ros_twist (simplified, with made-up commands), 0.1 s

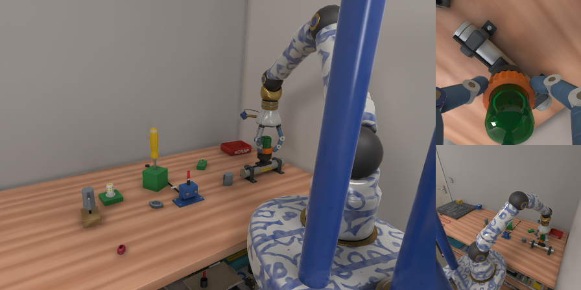R 563 -90 113, 1 0 -100, 50 -87 0, 52, tips 0 -33 146, 29 18 146, -30 16 146. Base. Camera -394 461 506, 88 -33 -34, -34 -94 4

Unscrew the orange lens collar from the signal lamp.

twist: {linear: {x: 0.001, y: 0.005, z: 0.003}, angular: {x: -0.08, y: 0.08, z: 2.05}}
gripper: {position: 0.037}
thumb: {thumb_x: 0.000, thumb_y: 0.000, thumb_z: 0.000}
index: {index_x: 0.000, index_y: 0.000, index_z: 0.000}
middle: {middle_x: 0.000, middle_y: 0.000, middle_z: 0.000}
cmd_vel: {linear: {x: 0.000, y: 0.000}, angular: {z: 0.00}}
